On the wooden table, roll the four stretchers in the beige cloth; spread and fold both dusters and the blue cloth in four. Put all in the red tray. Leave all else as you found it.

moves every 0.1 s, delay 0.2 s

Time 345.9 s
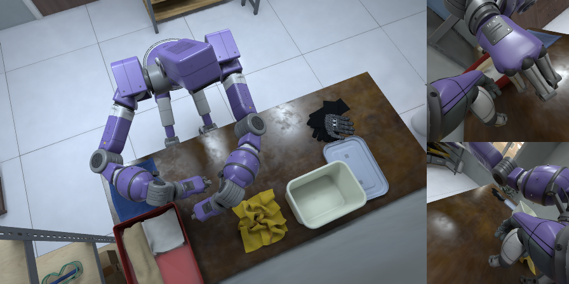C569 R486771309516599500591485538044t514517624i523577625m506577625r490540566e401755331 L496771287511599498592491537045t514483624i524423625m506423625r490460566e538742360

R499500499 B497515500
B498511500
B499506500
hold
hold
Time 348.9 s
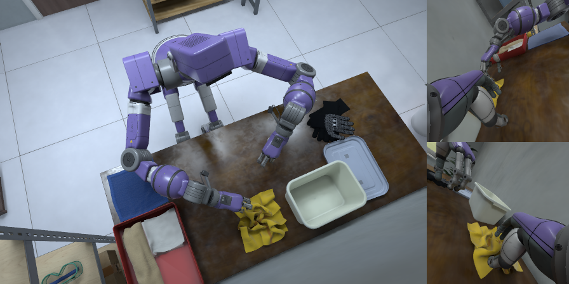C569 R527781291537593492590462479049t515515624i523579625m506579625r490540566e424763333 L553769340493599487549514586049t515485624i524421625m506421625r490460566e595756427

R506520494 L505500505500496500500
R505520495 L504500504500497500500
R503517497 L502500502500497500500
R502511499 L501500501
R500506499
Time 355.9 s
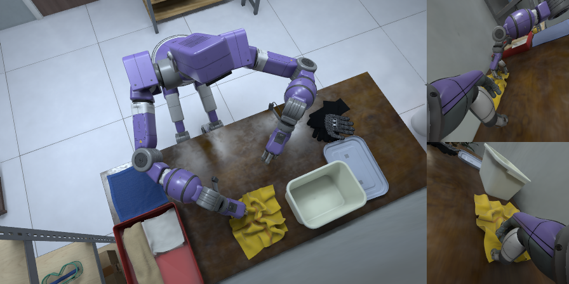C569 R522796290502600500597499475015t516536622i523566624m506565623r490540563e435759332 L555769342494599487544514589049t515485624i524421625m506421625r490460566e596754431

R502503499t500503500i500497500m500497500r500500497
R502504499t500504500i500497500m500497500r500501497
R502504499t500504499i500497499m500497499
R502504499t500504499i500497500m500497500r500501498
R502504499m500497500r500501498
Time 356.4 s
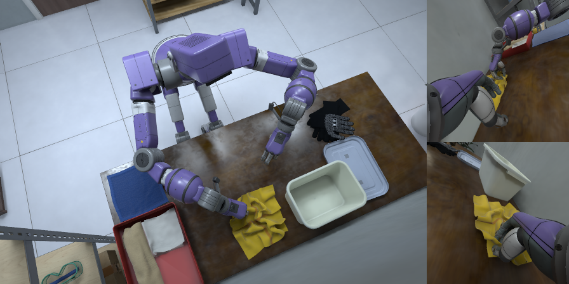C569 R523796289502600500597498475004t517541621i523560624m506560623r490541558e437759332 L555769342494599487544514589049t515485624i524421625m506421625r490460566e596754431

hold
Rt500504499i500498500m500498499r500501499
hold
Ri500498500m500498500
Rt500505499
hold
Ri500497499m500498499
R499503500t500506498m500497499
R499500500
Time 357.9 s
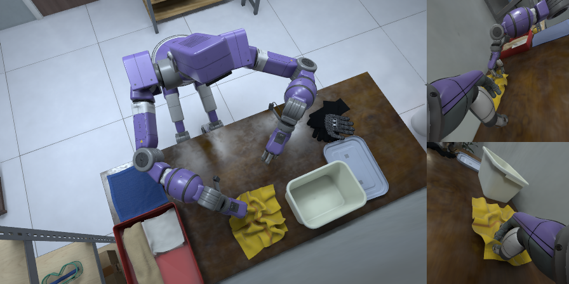C569 R522792290502600500597498474000t516543622i523557624m506556624r490543556e435757332 L555769342494599487544514589049t515485624i524421625m506421625r490460566e596754431

R479495514500501498500
R474496518500501498500m500497499
R472496521499501498500
R471498523500501498500t500507498i499495499
R473499523500501498500
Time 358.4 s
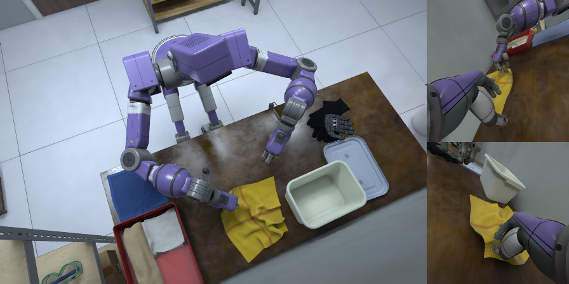C569 R511789298506600498596494472000t516542622i523557624m506555624r490543556e420761333 L555769342494599487544514589049t515485624i524421625m506421625r490460566e596754431

R475499522500501498500e467501509
R478499521500502499500t500508497m500496498
R480500521500502499500i499494498
R481501522500502499500
R481501522500501499500
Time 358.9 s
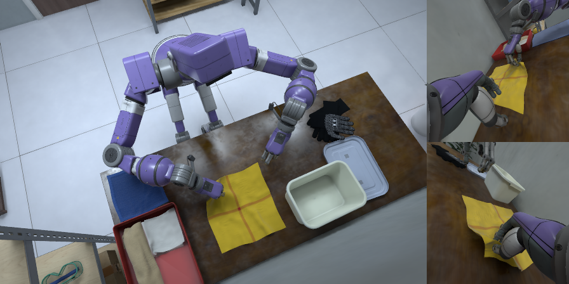C569 R498789310509600497595490469000t516543622i523557625m506555624r490543556e403762338 L555769342494599487544514589049t515485624i524421625m506421625r490460566e596754431

R481501523500501499500
R482501523500502499500
R482501524500502499500
R482501524500502499500
R484501522500502498500
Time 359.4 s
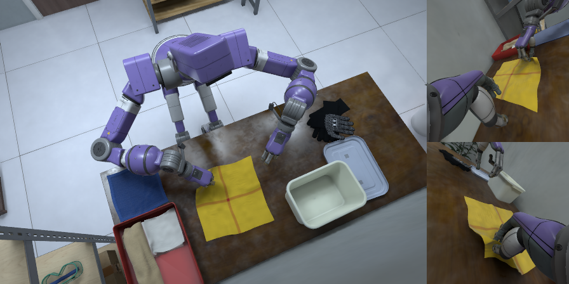C569 R489789321511599495593488466000t516543622i523557625m506555624r490543556e390762344 L555769342494599487544514589049t515485624i524421625m506421625r490460566e596754431

R488501517
R493501512
hold
hold
hold
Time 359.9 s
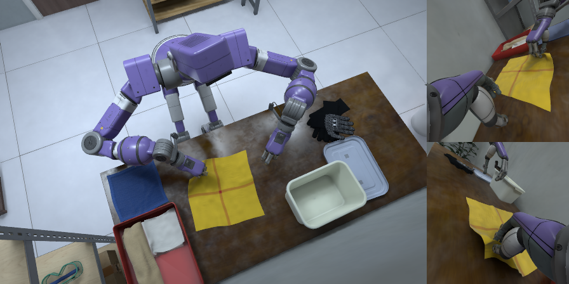C569 R484789329513599495593486465000t516543622i523557625m506555624r490543556e383761349 L555769342494599487544514589049t515485624i524421625m506421625r490460566e596754431

hold
R499504500501501502500
R498507501502503504500
R498509501502504505500
R499508501502503504500
R498509501502503504500
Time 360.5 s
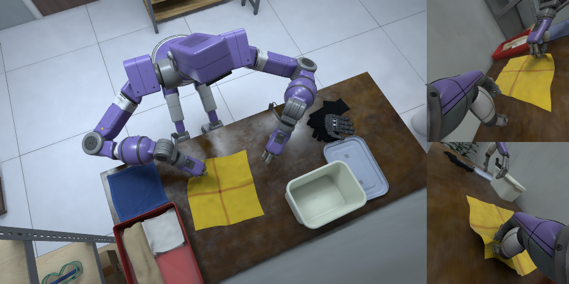C569 R483791329509600497592490462000t516542622i523557625m506555624r490543556e384762348 L555769342494599487544514589049t515485624i524421625m506421625r490460566e596754431

R498508501501503504500
R499505501501502503500
hold
hold
R500501500
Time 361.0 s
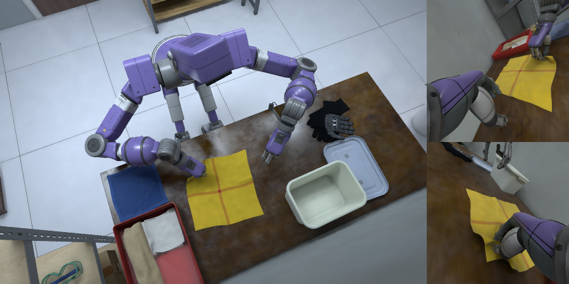C569 R482795330502600499590497458000t516542622i523557625m506555624r490543556e386763348 L555769342494599487544514589049t515485624i524421625m506421625r490460566e596754431

R500502500
R499503500t500503499i500497499m500499499r500500502
R497502501t499496501i500501500m500502501r500498506
R496501502t499487502i501507501m500509502r500499507
R496500502t499490502i500504501m500505502r500500507
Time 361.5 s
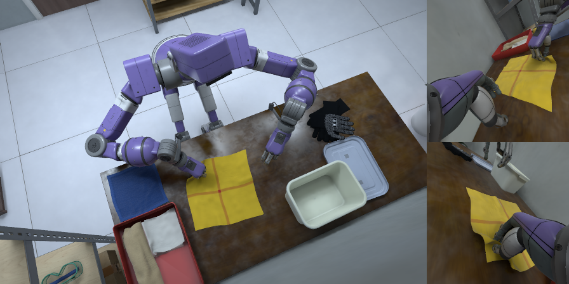C569 R482796330502600499591497458000t516542623i523557625m506556624r490542558e385763348 L555769342494599487544514589049t515485624i524421625m506421625r490460566e596754431

R497500501t500489501i500508500m500508500r500499505
R497501501t500495501i500502500m500502500
R497501501t500489500i500506500m500506500
R497501502t500493500i500502500m500502500
R497501502t500487500i500507500m500507500
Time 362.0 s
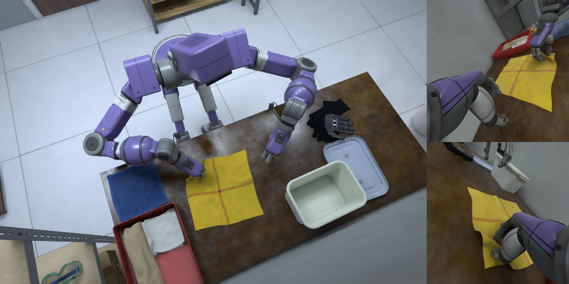C569 R480796331503600499591497458020t515530624i524565625m506565625r490540566e384763349 L555769342494599487544514589049t515485624i524421625m506421625r490460566e596754431

R497501502t500492500i500502500m500502500e496495501
R497501501t500488500i500507500m500507500
R497501501t500492500i500503500m500503500
R497501501t500488500i500508500m500508500
R497501502
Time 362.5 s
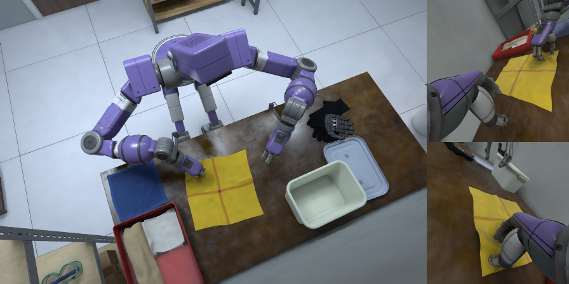C569 R479796331502600499591497458042t515516624i524573625m506573625r490540566e382761350 L555769342494599487544514589049t515485624i524421625m506421625r490460566e596754431

R498501501i500504500
hold
Rt501499500
Rt500501501
R500500500t500502501
R500496500t500503501 L500500500500499500500
R500492500t500502500i500499500m500499500 L499501499501498500500
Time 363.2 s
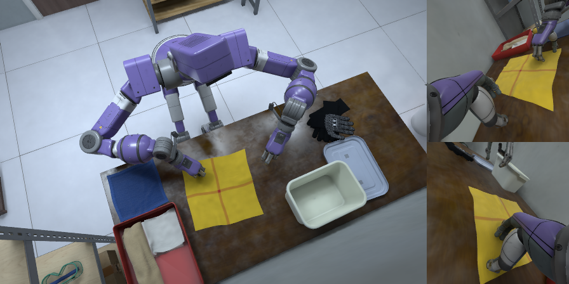C569 R478796332502600499591498458054t515509624i524578625m506579625r490540566e381761350 L555769342494599487544514589049t515485624i524421625m506421625r490460566e596754431

R500487499t500507499i500497499m500497499r500500499 L498501497501497500500
R500484499t500501500i500499500m500499500r500500501 L496502496501497500500
R501485498500502500500t500502500i500502500m500502500 L496503495501495499500
R501487497500505500500r500500501 L495504494502494499500
R500488493500510500500t500501500 L493504491502491499500
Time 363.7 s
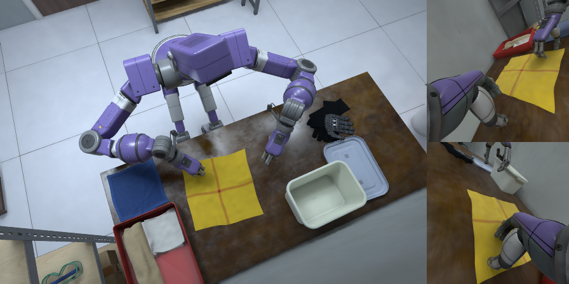C569 R478790331502600499590497457048t515514624i524577625m506577625r490540566e382758349 L554770340495599489539512591049t515485624i524421625m506421625r490460566e596755428

R499489490500514500500t500501500m500499500 L491505489502489500500t500499500
R498490485499515499500m500499500 L489507487502488500500e495503481
R498491482499515499500t500501500 L489509485502488499500i500501500
R498492479500516500500i500499500 L488509484502488499500m500501500
R498493478500516500500t500501500i500499500 L487510483502488500500t500499500
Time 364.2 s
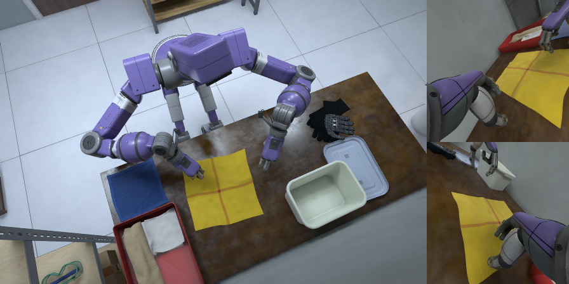C569 R477784326503600498580496440049t515515624i524579625m506578625r490540567e384757347 L550773335497600492523509597049t515485624i524422625m506421625r490460566e593757419

R498495479500515500500 L488510484502487500500
R498498481500515500500 L489511485502488499500
R499501481499515500500 L489512485501489499500
R500504480499515500500t500501500 L489513485501490500500
R500507480500515500500m500499500 L489514485501490500500
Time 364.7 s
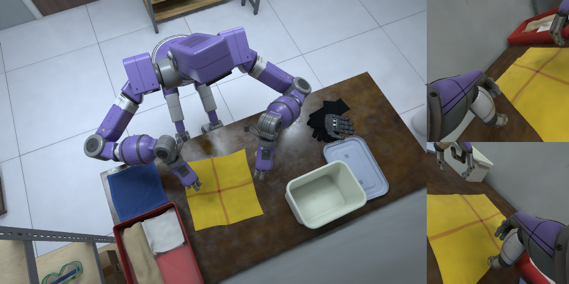C569 R476782314502600497557496418047t515516624i524578625m506578625r490540567e389758343 L543779326500600495499505600047t515484624i524422625m506422625r490460566e587762406

R500509480500516500500 L489515485501490500500
R500512483500516501500 L490516486500490500500
R500513486500515501500e511504495 L492516489500490500500
R500513491500512500500 L494516492501492500500
R500513496500509500500 L496515496501494500500
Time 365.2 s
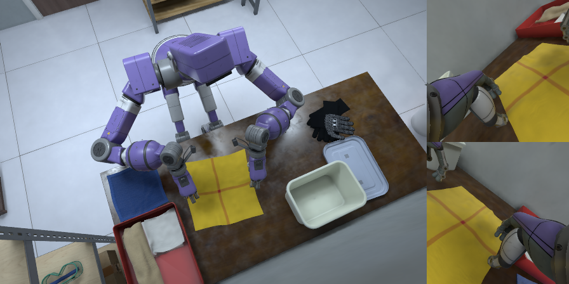C569 R476786306501600497535497406046t515516624i524578625m506577625r490540567e396761341 L539786319500600497482503598047t515484624i524422625m506422625r490460566e580766398

R500515499500505500500 L498516498
R500515500 L499515500
R500512500 L499512500
R500508500 L500507500
R500505500 L500504500
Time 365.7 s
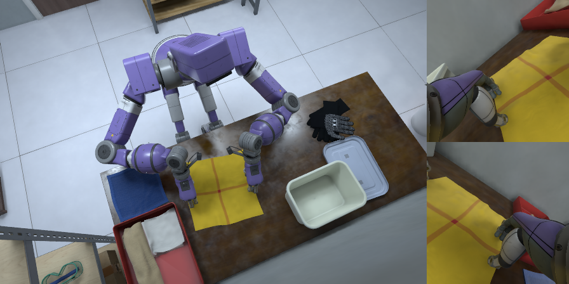C569 R476794304501600497524497403046t515517624i524578625m506577625r490540567e397764341 L537794318500600498475502597047t515484624i524422625m506422625r490460566e578770397

L500502500
hold
hold
R500501500 L500501500
R500502500 L500502500
R500503500 L500503500
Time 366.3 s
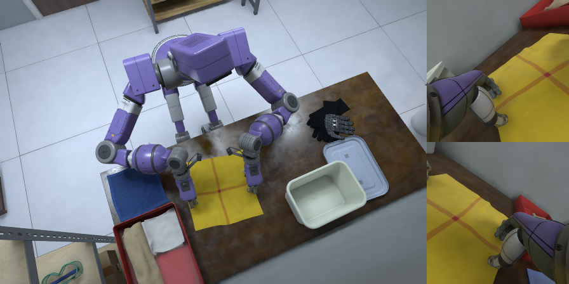C569 R476795304501600497525497403046t515517624i524578625m506577625r490540567e397765342 L537795318500600498476502597047t515484624i524422625m506422625r490460566e578771398

R500503500 L500503500
R500504499t500501500 L500503499t500499500i500501500
R501504498t500506499i500497500m500497499r500500498 L501503498t500494500i500503500m500503500r500500499
R501504497t500512499i500494500m500494499r500500497 L501504497t501489499i499506499m500505499r500500497
R501503497t501515497i500493499m500493498r500500497 L501504497t501485498i499507499m500507499
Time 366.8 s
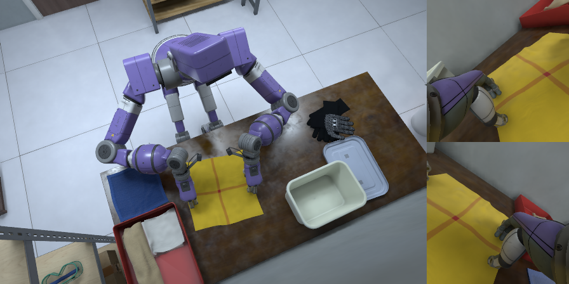C569 R476796304501600498524498403043t515518624i524576625m506576625r490540565e397765342 L537796318500600498476502597044t515483624i524424625m506424625r490460565e578771398

R501503497t501514498i499494499m500494499r500500497 L501503497t501486498i499507499m500507499r500500497
R501502496t501510498i499494499m500494499r500500497 L501503496t501489498i500506499m500506499r500500497
R501502497t500506499r500500497 L501503497t501493499i500505500m500505499
R501502497t500505500i500495500m500496500r500500497 L501503497t500494499i500505500m500505499r500500497
R500502497t500504500i500496500m500497500r500501497 L501503497i500504500m500504500r500499497
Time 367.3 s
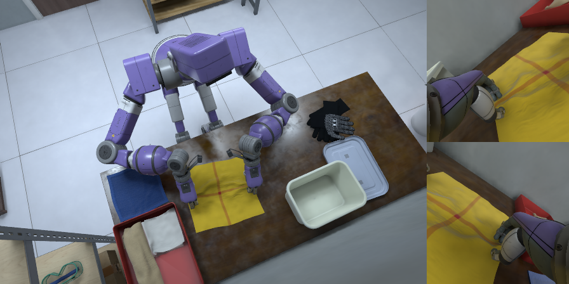C569 R477796302501600497524497403017t516534621i523567624m506566623r490540561e397765341 L537796316500600498475502597018t516466622i523434624m506433623r490460561e577771397

R500503497t500504500i500496500m500496500r500501497 L501503497t500496500i500504500m500504500
R501503497t500505499i500496500m500496500 L501503498t500496500i500504500m500504500r500499498
R501503497i500496500m500496500r500501498 L501504498i500504500r500499498
R500503497t500504499i500496500m500496500 L501504497t500495499i500504500m500504500
R500503497t500504499r500501499 L501504497i500504500r500499499
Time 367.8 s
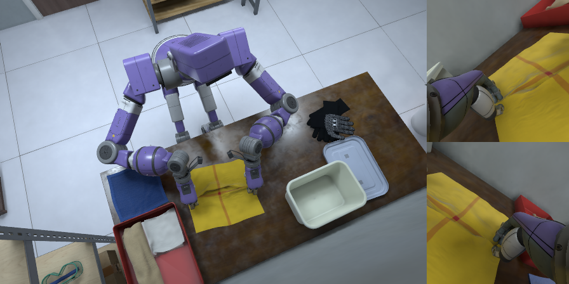C569 R477796301501600497524497403007t516539621i523562624m506561623r490541557e398765341 L538796315500600497475503597007t516461622i523439624m506438623r490459557e577771397

R500504497t500505499i500497499m500497499r500501499 L501504497t500495498i500503499m500504499r500499499
R501504497i500497499m500497499 L501504497t500494498i500503499m500504499
Rt500505499 Li500503499r500499500
R500503499i500498500m500498500
Rm500498500
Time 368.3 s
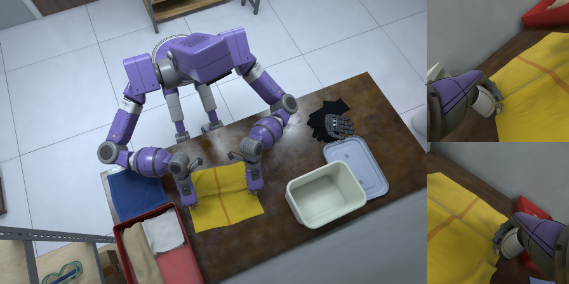C569 R478797299501600497524497403000t516542621i523557623m506557623r490543556e398765341 L538796313500600497476503597001t516459621i523442623m506442623r490457556e576771396

Rt500504499i500498500
Rm500497500 Li499503500
Ri500498500 Lt500495499
Rt500505499i500497500
Rm499497499 Li500503499m500503499
Rt500506498 Lt500494498i500504499
Rt501507498i499496499m500496499
hold
R500504500 L500505500m499504499
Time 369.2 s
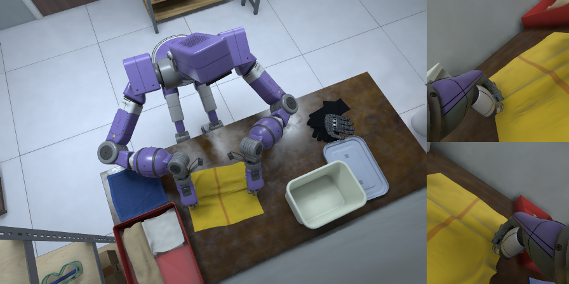C569 R478796299501600497524497403000t516542622i523556624m507556624r490543555e398765341 L538796313500600497476503597001t517459622i523443624m506443624r490457556e576771396

Rm500495499
R500503500t501507497m499495498 L500504500
hold
R500502501t500504499i500498500m500498499r500499502 L500503502t500497499i499502499m500501499r500501502
R499501503t500497501i500501500m500502500r500498506 L500502503t499504502i500498501m500497501r500501505
R499501504t499488502i501508501m500509501r500499507 L499503504t499511503i500493501m501493502r500504507
R499501504t499491502i501504501m500504501r500500507 L499503504i501494501m501494502r500502507
R499501504t499485502i501509501m500508501r500499505 L499503504t499515502i501490501m500492501r500501505
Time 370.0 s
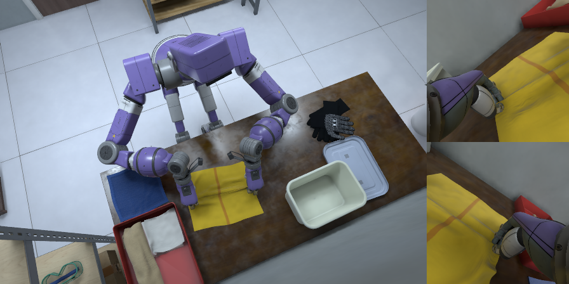C569 R477796300501600497525497403004t516540623i523559625m506558624r490541561e398765341 L538796314500600497476503597006t516462623i523441625m506440624r490459561e577771396

R499502503t499490501i500503500m500502500 L500503504t499510502i501495501m500497501
R499502503t499484501i500507500m500507501 L500503504t499516501i500491500m500492500
R498502504t500490501i500501500m500501500 L499504504t500511501i500499500m500496500r500500501
R498502504t500485500i500505500m500506500 L499504504t500516500i500496500m500491500
R499503503t500490500i500501500m500502500 L499504504t500512500i499500500m500498500
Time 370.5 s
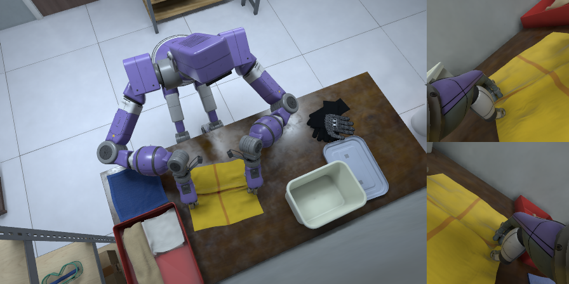C569 R477796302501600497524497403027t515525624i524568626m506567625r490540566e397765341 L537796316500600497475503597029t514474624i524430626m506431625r490460566e577771397

R499503503t500486500i500507500m500508500 L500504503t501516500i500494500m500495500
R499502504t500491500i500504500m500504500 L500504503t501511500i500497500m500499500
R499502504t501488500i500508500m500508500 L499503504t501513500i500494500m500494500
R500502503t501492500i500503500m500503500 L499503504t501509500m500496500
R499502503t501490500i500506500m500506500 L499503504t501509500i500494500m500493500
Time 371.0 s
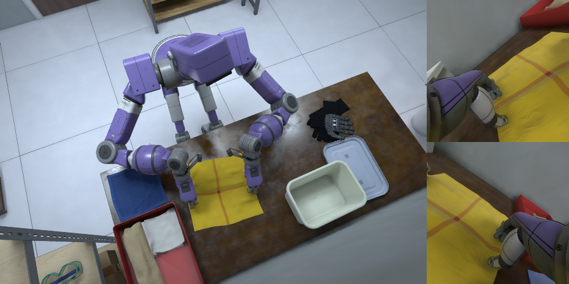C569 R476796303501600497524497403046t515513624i524574626m506574625r490540566e397765342 L537796317500600498476502597048t514488624i524425626m506425625r490460566e577771397

R499502503 L500503504m500494500
R499502503t500495500 Lt501504500m500495500
Rt500499500 Li500501500m500498500
Rt500504501i500497500m500498500 Lt500492500i500504499m500504499r500500499
R500502500t500511500i499494499m500495499r500500498 Lt501485500i499507499m500508499r500500497
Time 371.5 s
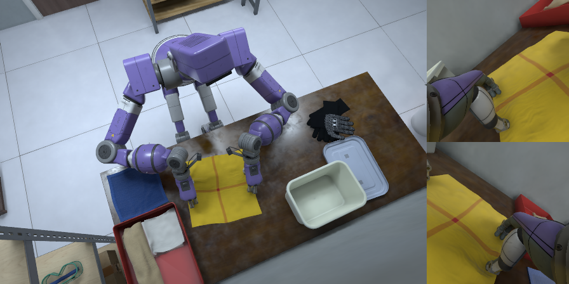C569 R476796305501600498525497403059t515506624i524580626m506580625r490540566e396765342 L537796318500600498476502597059t515493624i524420626m506418625r490460566e578771398

Rt500517500i499492499m500492499r500500497 Lt501482499i499507499m500508499
Rt501517499i499493499m500493499 Lt500497501i500496501m500498501r500500501
Ri500495500m500495499r500500497
Rt500506499i500496500m500496500r500500497 Lt500507501i501494500
Rt500502500m500497500
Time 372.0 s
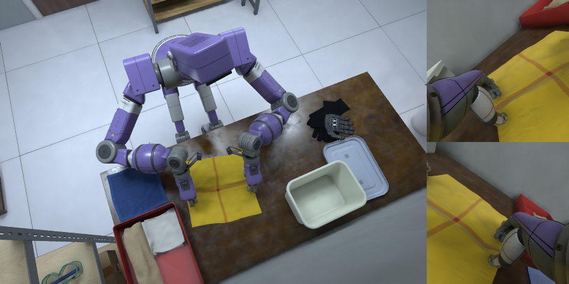C569 R476796305501600498525498403034t516522624i523570625m506571624r490540562e396765342 L537796318500600498476502597045t515482624i523422626m506421625r490460565e578771398

Rt500500501i500498500r500500497 Lt500507501
Rt500499501r500501498 Lt500507500
R500501499r500501500 L500503501t500506500i500501500
R500497500t500496500i501503500m500503501r500500502 L500499501
R500494500i501505500m500505501r500499506 L500495500t500498500i500503500m500503500
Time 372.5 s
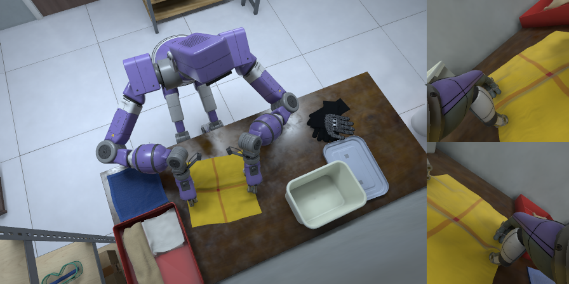C569 R476796305501600498525497403029t516523624i523568625m506568624r490541559e396765342 L537796318500600498476502597052t515487624i524420625m506420625r490460566e578771398

R500493501t499494500i500509501m500508501r500499506 L499494499t501494500i500502500
R500495503500501500500t500499501i500503501m500503501r500500505 L499496500499501499500t501487499i499504500m500505499r500500497
R500498504500502500500 L499498500t500499500i500500501m500501500r500500499
R501500504t500503500m500499500 L499500500500501500500t500498500i500504500m500503500r500500501
R500504502t500501500m500499500 L499503500500501500500t500499500i500502500m500501500
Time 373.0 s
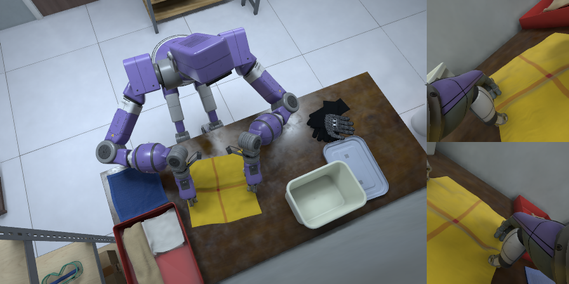C569 R476793306501600497523497403040t515519625i524574626m506574626r490540566e397765341 L537794318501600497476503597041t516480624i523424625m506424625r490460564e578771398

R500506501 L500506500t500501500
R500505500 Lt500499500i500501500m500501500
Lt500494499i500504499m500504499r500500499
L500500500t499500500i500501500m500499500r500501500
Lt500501500m500500501r500501500
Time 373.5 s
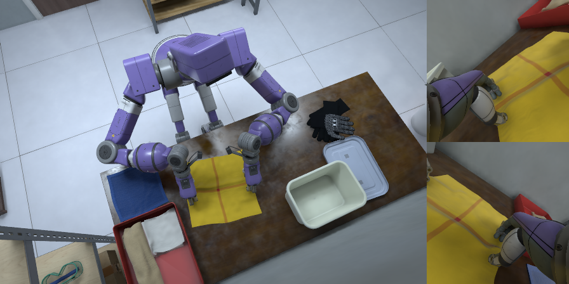C569 R476795306501600497523497403038t515520625i524573626m506573626r490540566e397766342 L536795318501600497477503597038t515479624i524427625m506427625r490460566e578771398

Lt500502501m500499501r500500501
Lr500499500
hold
R500501500 L500501500
R500502500 L500502500
R500503500 L500503500
R499503500t500502500i500498500m500499500 L500504500t500498500m500501500
